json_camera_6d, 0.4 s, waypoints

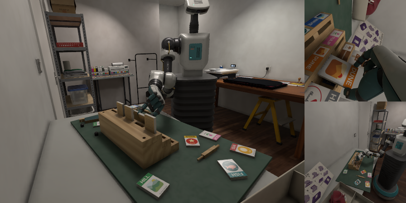R -28 54 644, -63 70 -34, 64 22 -74, 34, tips 15 12 124, 16 78 125, 6 45 63, -10 43 56, -22 42 51. Base. Camera 387, -4 -96 -29
{"arm": {"position": [-0.028, 0.054, 0.644], "rotation": [0.443, 0.685, 0.579, 0.635, 0.216, -0.742], "gripper": 0.034, "thumb": [0.015, 0.012, 0.124], "index": [0.016, 0.078, 0.125], "middle": [0.006, 0.045, 0.063], "ring": [-0.010, 0.043, 0.056], "little": [-0.022, 0.042, 0.051]}, "base": [0.000, 0.000, 0.000]}

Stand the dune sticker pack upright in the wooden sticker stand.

{"arm": {"position": [-0.011, 0.060, 0.659], "rotation": [0.442, 0.685, 0.579, 0.635, 0.218, -0.741], "gripper": 0.020, "thumb": [0.016, 0.028, 0.122], "index": [0.017, 0.063, 0.123], "middle": [0.006, 0.044, 0.063], "ring": [-0.010, 0.043, 0.056], "little": [-0.021, 0.042, 0.051]}, "base": [0.000, 0.000, 0.000]}
